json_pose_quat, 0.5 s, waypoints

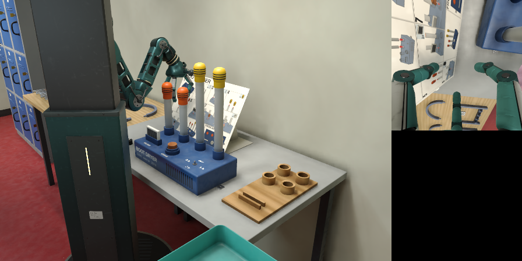R 352 -267 199, 0 0 -100, -33 95 0, 81, tips 0 -49 152, 42 24 153, -42 25 152. Base. Camera -1174 -359 676, 92 1 -39, 0 -100 -1
{"arm": {"position": [0.352, -0.267, 0.199], "rotation": [0.001, 0.165, -0.986, 0.001], "gripper": 0.081, "thumb": [0.000, -0.049, 0.152], "index": [0.042, 0.024, 0.153], "middle": [-0.042, 0.025, 0.152]}, "base": [0.000, 0.000, 0.000]}

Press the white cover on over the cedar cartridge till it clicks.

{"arm": {"position": [0.352, -0.267, 0.158], "middle": [-0.043, 0.025, 0.153]}, "base": [0.000, 0.000, 0.001]}
